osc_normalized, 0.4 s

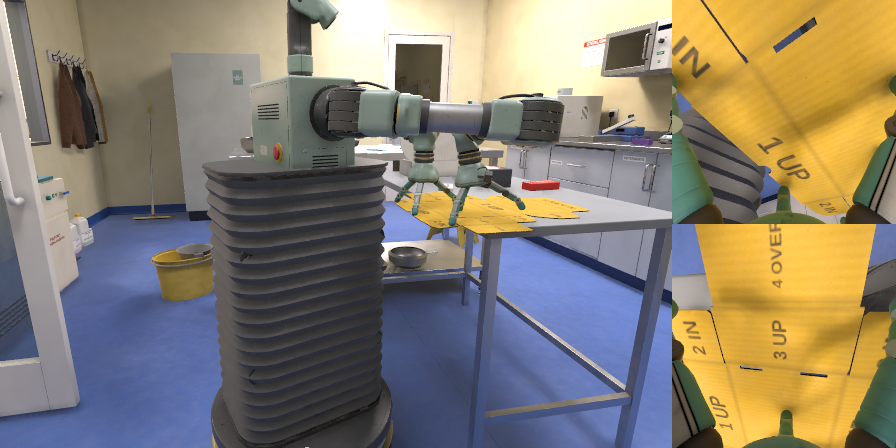R 430 -247 809, 12 -17 -98, -59 78 -21, 142, tips 0 -109 127, 95 55 129, -94 59 128. L 417 -36 794, 1 0 -100, 92 -39 1, 142, tips 0 109 127, 96 -55 128, -95 -55 128. Base. Camera -436 -990 1071, 48 84 -25, 87 -49 -1

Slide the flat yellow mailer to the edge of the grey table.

[0.239, -0.305, 0.098, 0.227, 0.181, 0.019, -1.00, 0.000, 0.000, 0.000, 0.000, 0.000, 0.000, -0.031, -0.018, -0.006, 0.002, 0.003, 0.002, 0.000, 0.000, 0.000, -1.00, 0.000, 0.000, 0.000, 0.000, 0.000, 0.000, 0.017, 0.005, 0.018, 0.000, 0.000, 0.000]
